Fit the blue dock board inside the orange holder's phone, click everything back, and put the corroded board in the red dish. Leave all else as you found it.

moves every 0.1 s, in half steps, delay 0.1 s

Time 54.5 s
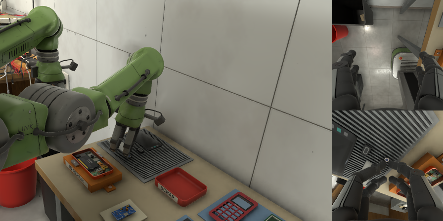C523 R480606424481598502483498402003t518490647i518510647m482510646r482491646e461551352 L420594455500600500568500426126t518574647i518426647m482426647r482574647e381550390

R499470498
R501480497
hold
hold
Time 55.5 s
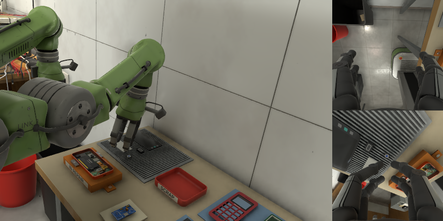C523 R480601424481598502483498401025t518479650i518520650m482520650r482480650e461548352 L420594455500600500568500426126t518574647i518426647m482426647r482574647e381550390

Rt500464494i500537494m500537494r500462494
Rm500519495
hold
Ri500503499r500498499
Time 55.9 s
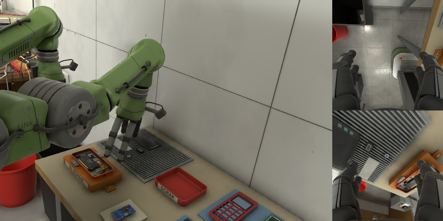C523 R480601424481598502483498401126t518427647i518571648m482571648r482428647e461548352 L420594455500600500568500426126t518574647i518426647m482426647r482574647e381550390

hold
R499498496t500506500i500498500m500498500r500503500
R493498487499508498500t500512500i500492500m500492500r500508500
R488498479499516498500t500512500i500489500m500489500r500512500
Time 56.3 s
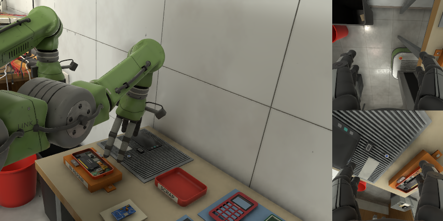C523 R480601424481598502483498401126t518426647i518574647m482573647r482426647e461548352 L420594455500600500568500426126t518574647i518426647m482426647r482574647e381550390

R486498473499520498500t500509499i500490499m500489499r500511499
R486498471499520498500t500506499i500490499m500490499r500511499
R486500471499520498500t500505500i500489500m500489500r500511500
R488500472499520498500t500505500i500488500m500488500r500513500
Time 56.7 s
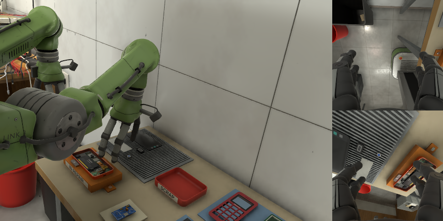C523 R477601419483598504470498405102t518441646i518560647m482559647r482442646e458552346 L420594455500600500568500426126t518574647i518426647m482426647r482574647e381550390

R488500472499520498500t500506500i500488500m500488500r500513498
R486498473499520498500t500507500i500488496m500488495r500512493
R486500473497518499500t500508500i500488491m500488490r500513487
R488498472497518499500t500508500i500487485m500487485r500512487
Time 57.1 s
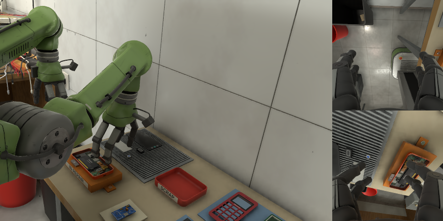C523 R475601413485599506456499410080t518448646i518545646m482544646r482458644e455555340 L420594455500600500568500426126t518574647i518426647m482426647r482574647e381550390

R488500472499520498500t500509496i500489488m500489489r500511491
R486498473499520498500t500509492i500490493m500490494r500511496
R486500473499520498500t500510489i500490498m500490498r500510499
R488498472499520498500t500512488i500490499m500490499r500512499
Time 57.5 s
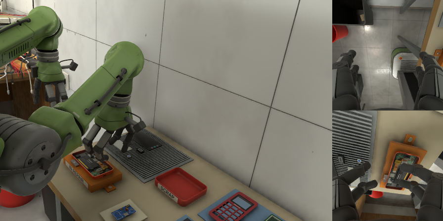C523 R472601408487599507444499417054t518460643i518530631m482529632r482472631e452558334 L420594455500600500568500426126t518574647i518426647m482426647r482574647e381550390

R488500472499520498500t500510492i500487500m500487500r500512500
R488500472499520498500t500508496i500488500m500488500r500505500
R488500472499520498500t500507499i500495500m500495500r500505500
R489498474497518499500t500510499i500495499m500496499r500504499
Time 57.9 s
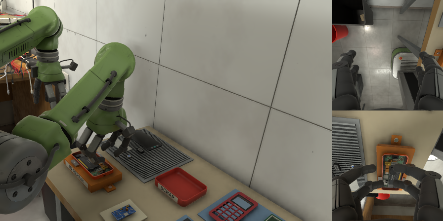C523 R470601403490599509432500426027t518473631i518516631m482516631r482485631e449560328 L420594455500600500568500426126t518574647i518426647m482426647r482574647e381550390

R492498484497512499500t500512500r500504500
Rt500502499i500495498m500495498r500504498
R499500498500500500500t500507495i500485491m500485491r500515492
Rt500503500i500500501m500500501r500500501
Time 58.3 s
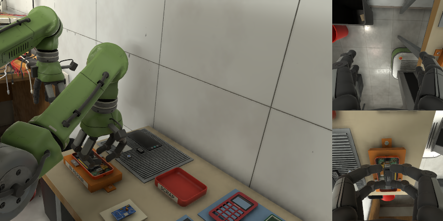C523 R468601399492599509426500433012t518484631i518512631m482512631r482488630e448561325 L420594454500600500568500426126t518574647i518426647m482426647r482574647e381550390

Rt500505501i500504502m500504502r500496502
Rt500503500i500500501m500497499r500503499
Rt500501501i500504502m500502501r500497501
Ri500503501m500502501
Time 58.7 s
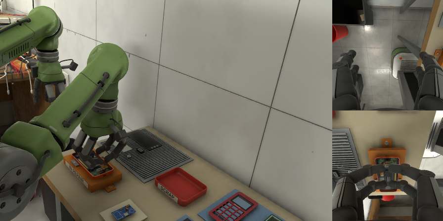C523 R468601399492599509426500433004t518488630i518509629m482509629r482491630e448561325 L420594455500600500568500426126t518574647i518426647m482426647r482574647e381550390

hold
hold
hold
hold
hold
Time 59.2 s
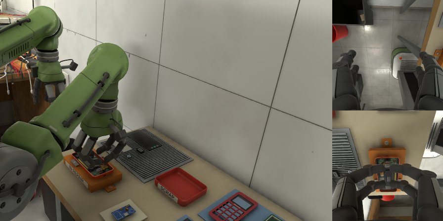C523 R468601399492599509426500433007t518488631i518512630m482511630r482488630e448561325 L420594455500600500568500426126t518574647i518426647m482426647r482574647e381550390

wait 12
R500520500
R500538500
R499534498
R499516498
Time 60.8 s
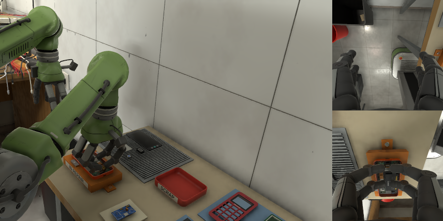C523 R468606400492599508426499433007t518488631i518512630m482511630r482488630e448563324 L420594455500600500568500426126t518574647i518426647m482426647r482574647e381550390

R499508498
R499504498
R499502498
hold
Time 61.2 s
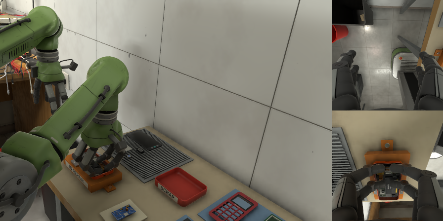C523 R468608400492599509426500433007t518488631i518512630m482511630r482488630e447564324 L420594454500600500568500426126t518574647i518426647m482426647r482574647e381550390

hold
Rt500503500i500497500m500498500r500503500
Rt500506500i500495500m500495500r500505500
hold
Rt500504500i500500499m500495500r500505500
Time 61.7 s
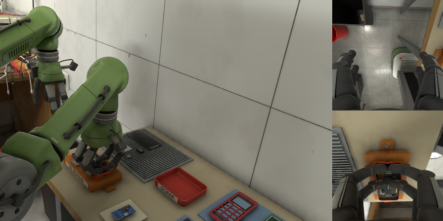C523 R468608400492599509426500433002t518492631i518510631m482508630r482492631e447564324 L420594455500600500568500426126t518574647i518426647m482426647r482574647e381550390

Rt500502498i500495497m500498498r500503498
Rt500506495i500489493m500492494r500509494
Rt500510492i500483489m500486490r500514489
Rt500511492i500482488m500486490r500514490
Rt500512491i500481488m500485490r500515490
Rt500512492m500486491
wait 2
R499494498
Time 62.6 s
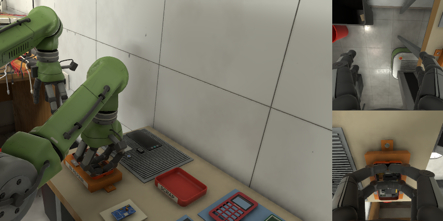C523 R468608400492599509426500433002t518492631i518510631m482505629r482495629e447564324 L420594454500600500568500426126t518574647i518426647m482426647r482574647e381550390

R499488498
R499488498
hold
hold
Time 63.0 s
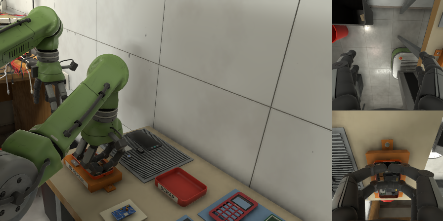C523 R469606400492599509426500433001t518492632i518509632m482505629r482495629e447564324 L420594455500600500568500426126t518574647i518426647m482426647r482574647e381550390

hold
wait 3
R500498500
hold
hold
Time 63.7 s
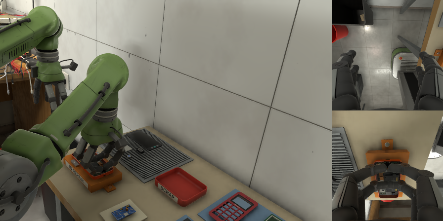C523 R469606400492599509426500433001t518492632i518509632m482505629r482495629e448563324 L420594454500600500568500426126t518574647i518426647m482426647r482574647e381550390

hold
R499496498t500511492i500484490m500488494r500512493
R499492498t500509493i500486491m500490495r500510494
R499486498t500508493i500488492m500492495r500508495
R499480498t500508494i500489493m500493496r500508496
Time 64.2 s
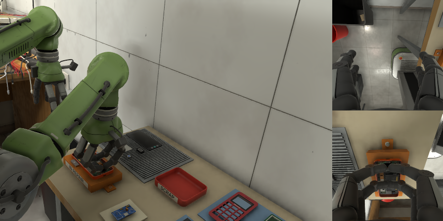C523 R469606400492599509426500433001t518492632i518509632m482505629r482494629e448563324 L420594455500600500568500426126t518574647i518426647m482426647r482574647e381550390

R499476498t500507494i500490493m500494496r500507496
R499480498t500507495i500490494m500494497r500506496
R499488498t500506495i500491494
Rt500506496m500495498r500506497
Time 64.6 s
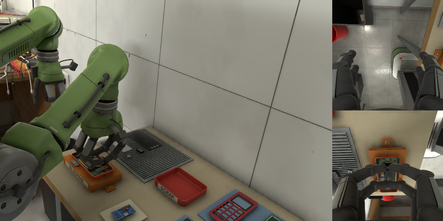C523 R468601400492599509426500433002t518491631i518509632m482505629r482494630e448561325 L420594455500600500568500426126t518574647i518426647m482426647r482574647e381550390

Ri500491495
Rm500495497
R502498499500502500500i500492495m500495497r500505497
R512500509500514500500
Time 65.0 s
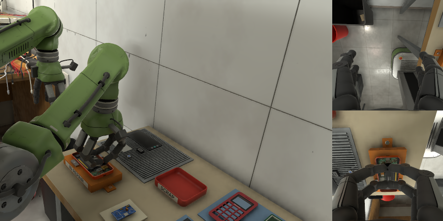C523 R469601400492599509426500433002t518491631i518509632m482506629r482494630e448561325 L420594455500600500568500426126t518574647i518426647m482426647r482574647e381550390

R526504519500528500500
R542510530500546500500
R556512538502562499500
R566512543502572499500
